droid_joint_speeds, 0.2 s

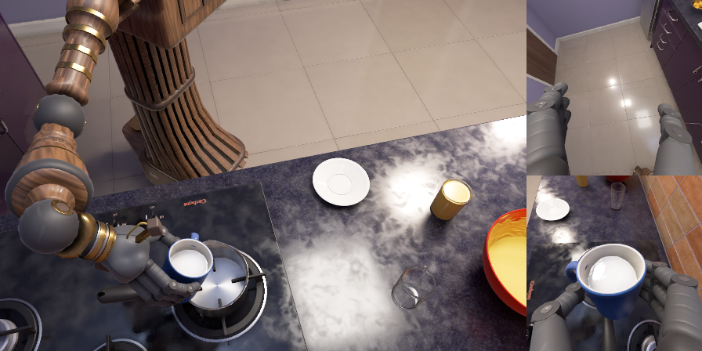R joints 45 63 55 -98 92 -160, 602 -666 193, 58 37 -73, 66 -73 15, 70, tips 0 -46 145, 23 42 147, 0 42 147, -23 41 147. L joints 32 106 107 -103 93 -53, 449 625 438, 47 49 -73, 53 -82 -20, 126, tips 0 76 145, 23 -74 147, 0 -74 147, -23 -74 147. Torso joints 729. Camera 862 -817 885, -29 47 -83, 85 53 0

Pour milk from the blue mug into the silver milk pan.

[0.07, -0.03, -0.04, -0.10, 0.05, -0.05, 0.56, 0.000, 0.000, 0.000, 0.000, 0.000, 0.000, 0.000, 0.000, 0.000, 0.000, 0.000, 0.000, 0.00, 0.00, 0.00, 0.00, 0.00, 0.00, 0.00, 0.000, 0.000, 0.000, 0.000, 0.000, 0.000, 0.000, 0.000, 0.000, 0.000, 0.000, 0.000, 0.000]
